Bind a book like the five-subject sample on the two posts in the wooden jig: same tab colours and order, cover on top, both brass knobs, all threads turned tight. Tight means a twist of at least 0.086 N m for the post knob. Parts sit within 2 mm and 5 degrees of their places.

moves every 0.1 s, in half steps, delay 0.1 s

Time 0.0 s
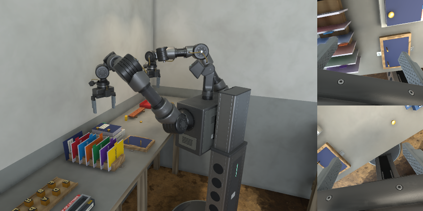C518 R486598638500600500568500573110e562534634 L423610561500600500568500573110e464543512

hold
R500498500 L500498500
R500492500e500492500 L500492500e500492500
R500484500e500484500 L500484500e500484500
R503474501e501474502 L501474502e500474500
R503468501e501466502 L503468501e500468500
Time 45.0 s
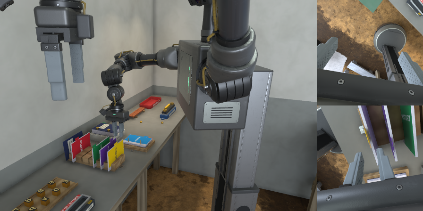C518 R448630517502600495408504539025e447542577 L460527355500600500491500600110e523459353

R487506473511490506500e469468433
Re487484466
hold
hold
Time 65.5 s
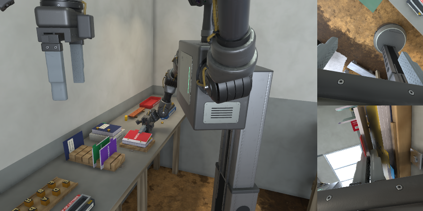C518 R470652577466519408507598518004e520575622 L460526355500600500491500600110e523459353

hold
R500500500500500500510
R500500500500500500509
hold
hold
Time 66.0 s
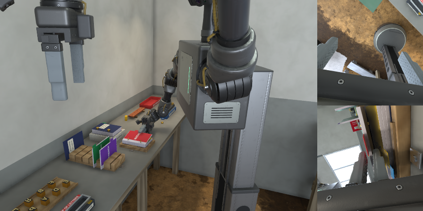C518 R470652577466519408507598518013e520575622 L460526355500600500491500600110e523459353

R503500505
R508500518
R514494531501498502500
R516480535506492504500
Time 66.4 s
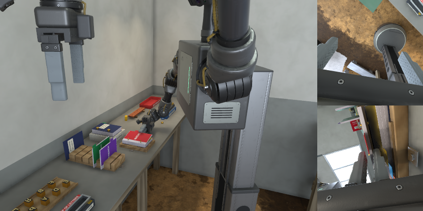C518 R472652580466519408507598518013e522576622 L460526355500600500491500600110e523459353

R512460530514486507500
R507440521522480510500
R504432509527476512500
R498434496530472513500
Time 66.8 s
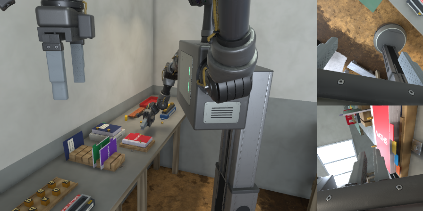C518 R473642584475529408498595531013e517558629 L460526355500600500491500600110e523459353

R493446481530472513503
R485458467530472513500
R478468457530470513505
R471474452530470513500
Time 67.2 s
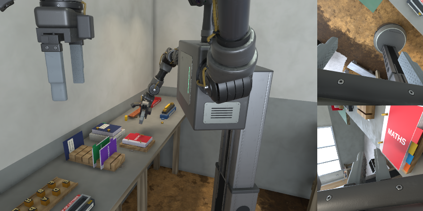C518 R471634580487544411484588545018e517544631 L460526355500600500491500600110e523459353

R466476450530470513500
R465476448530470513500
R465478448530470513503
R466478450530472513500
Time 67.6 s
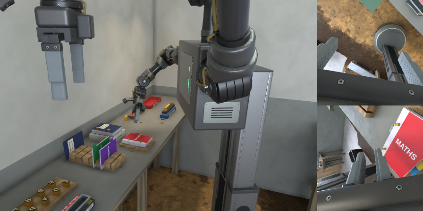C518 R464629569500562421464573558021e513541631 L460526355500600500491500600110e523459353

R466478450530472513500e457518489
R464478450530472513500
R464480450530472513503
R459482448530472513500
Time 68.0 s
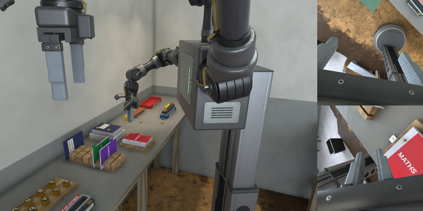C518 R457625559507577436447557563024e504544628 L460526355500600500491500600110e523459353

R460488446530472513500
R456494443530472513500
R455500441530472513500
R453506440530472513500
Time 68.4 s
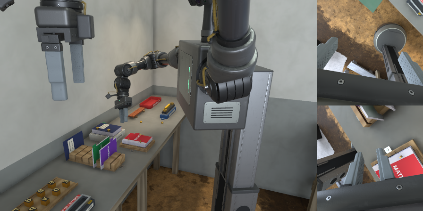C518 R450623550510587452432541561024e492548623 L460526355500600500491500600110e523459353

R451512437530472513500e385502423
R448516436530472513500e387482416
R446518435530472513500e385466403
R447520436530474513500e394468394
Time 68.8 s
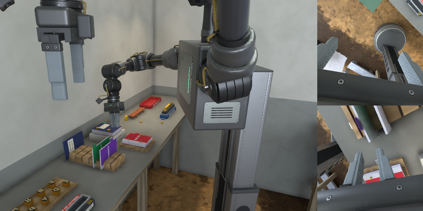C518 R439626536509596475417521552024e465547603 L460526355500600500491500600110e523459353

R447520436530474513500e404464388
R450518439528474513500e415460383
R455516446526476512500e427456384
R466512460519482509500
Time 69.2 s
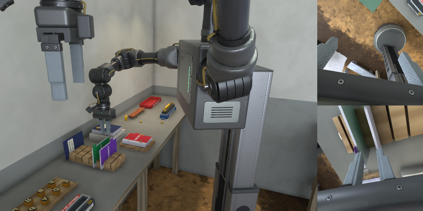C518 R429630524503600495408505539024e448539580 L459526355500600500491500600110e523459353

R478508475511490506500
R489502490
hold
R501500502
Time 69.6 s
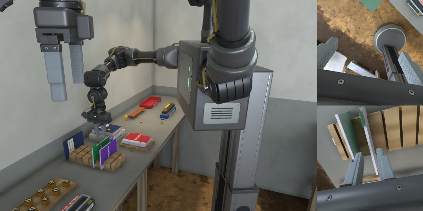C518 R426631521500600500406500535024e444538573 L460526355500600500491500600110e523459353

hold
hold
R501510497
R500522500
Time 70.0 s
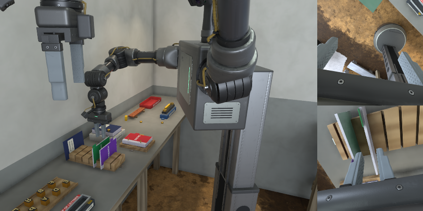C518 R426631521500600500406500535024e444538573 L460526355500600500491500600110e523459353

R501538502
R501548502
R501550502
R500540500
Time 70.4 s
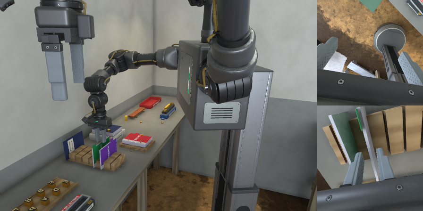C518 R426640521500600500406501535024e445544572 L460526355500600500491500600110e523459353

R500522500
hold
hold
R502500499501500502476
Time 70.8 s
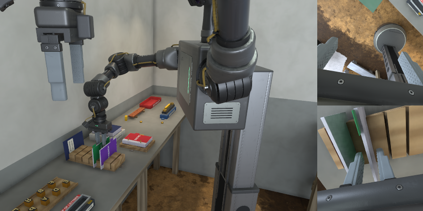C518 R426643521500600500406500535024e445546572 L460526355500600500491500600110e523459353

hold
hold
hold
R500498500
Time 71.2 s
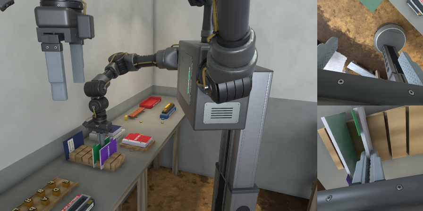C518 R427643521500600500406500535004e445546572 L460526355500600500491500600110e523459353

R500486500
R500470500
R500440500
R500414500e496432506
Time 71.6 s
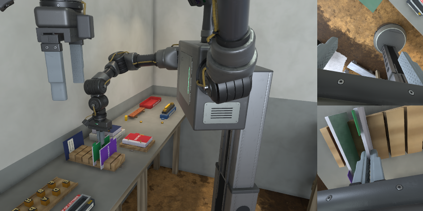C518 R427637521500600500406500535004e445543573 L459526355500600500491500600110e523459353

R500392500e498400505
R500384500e502384504
R507386506497502497500e514394516
R513396514490506493500e525430541
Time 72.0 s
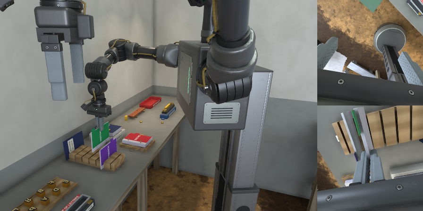C518 R427616521499600499406500535004e445523574 L460526355500600500491500600110e523459353

R526432528482514490500
R535470539477522488500
R541498547472526487500
R542504549469526486500
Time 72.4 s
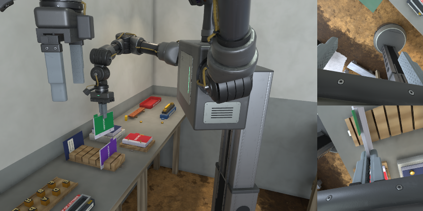C518 R433607527506599485412512546004e454521590 L460526355500600500491500600110e523459353

R541502545469526486500
R542500544470526487500
R544500544470526487500
R542502544470526487500
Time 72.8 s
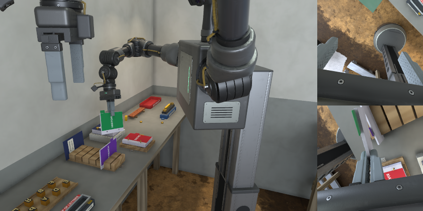C518 R441607536510593464423530556004e470528609 L460526355500600500491500600110e523459353

R541506545469526486500
R539508546469526486500
R538512544470526487500
R537516542470526487500
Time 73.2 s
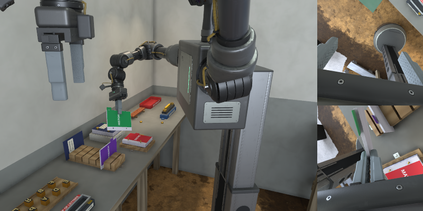C518 R448609545510582444437549560004e488534622 L460526355500600500491500600110e523459353

R536522541470526487500
R534524540472526487500
R532530540472526487500
R532534540470526487500
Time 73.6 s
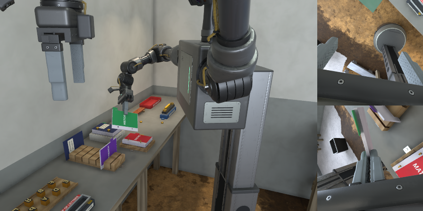C518 R455614553506569428453566559004e503537628 L460526355500600500491500600110e523459353

R529538539470526487500
R532540540470526487500
R530540541470526487500
R530538541470526487500
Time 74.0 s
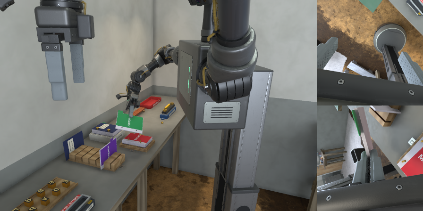C518 R461621561497552415469581551004e512539631 L460526355500600500491500600110e523459353

R530538541470526487500
R528538542470526487500
R525540541472526487500
R525540541472528487500
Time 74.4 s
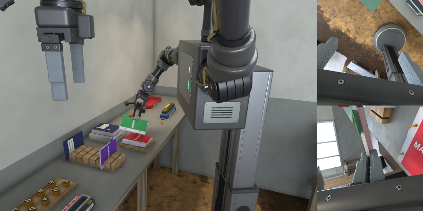C518 R466629569486535408486592537004e514544631 L460526355500600500491500600110e523459353

R523538536473526488500
R521540532473522490500
R514546522476520491500
R508554514479518492500
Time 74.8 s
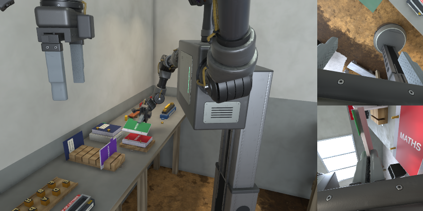C518 R470636576476523406497597524004e512553629 L460526355500600500491500600110e523459353

R503556505480518494500
R498550501485514496500
R497534499489512496500
R496518500
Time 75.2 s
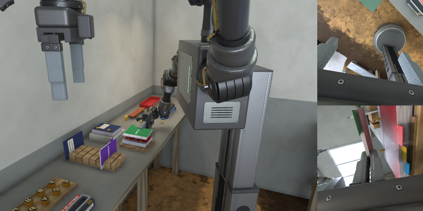C518 R471646577467513406504599513004e517575622 L460526355500600500491500600110e523459353

hold
hold
hold
R499498498
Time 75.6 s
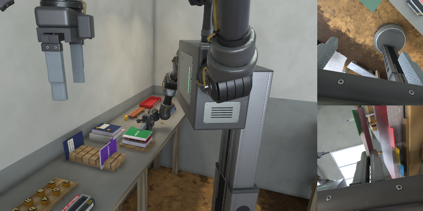C518 R471648577465512407505599512004e519580619 L460526355500600500491500600110e523459353

hold
R500504500
R500508500
R500512500
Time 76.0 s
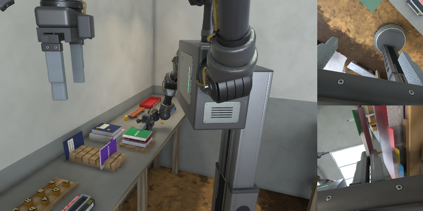C518 R471649577465512407505599511004e519581619 L460526355500600500491500600110e523459353

R500512500
R500514500e506512495
R499510498e504502500
R499504498504500498500
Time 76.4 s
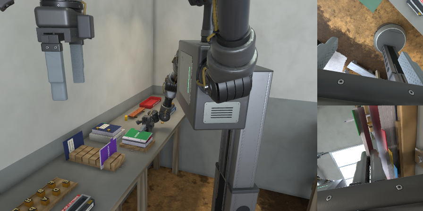C518 R470651577465512407505599511004e520583618 L460526355500600500491500600110e523459353

R500500500505500497500
R500500500505500497500
R500500500506500499500
R499498498506500499500e493470514
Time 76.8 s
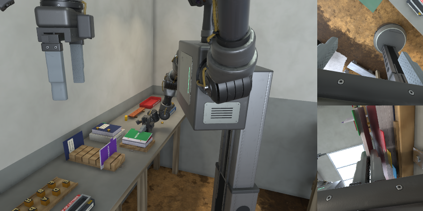C518 R470651577465516408506599514004e519580620 L460526355500600500491500600110e523459353

R500498500505500497500e498472514
hold
hold
hold
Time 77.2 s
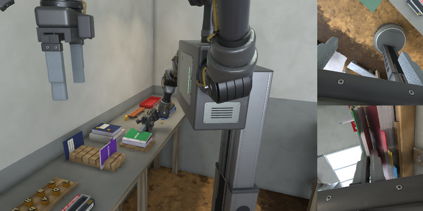C518 R470651577465519408507598518004e518576622 L460526355500600500491500600110e523459353

R500500500500500500510
R502500499500500500509
hold
hold
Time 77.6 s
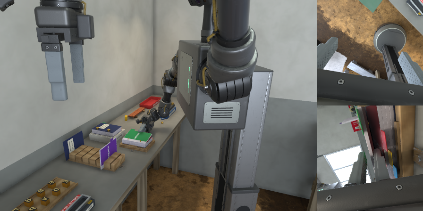C518 R470651577465519408507598518013e518576622 L460526355500600500491500600110e523459353

R501500502
R504500514
R510498526500498500500
R513486534505494502500e515478513
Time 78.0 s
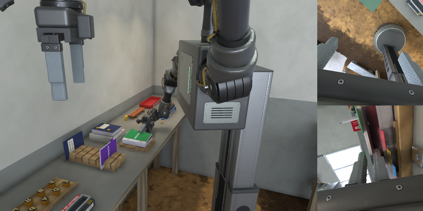C518 R471651578466519408507598518013e518576622 L460526355500600500491500600110e523459353

R515470533511490506500e502442528
R509446524519482509500e482396541
R505434515525476511500e477370541
R495430504528474513500e485364535
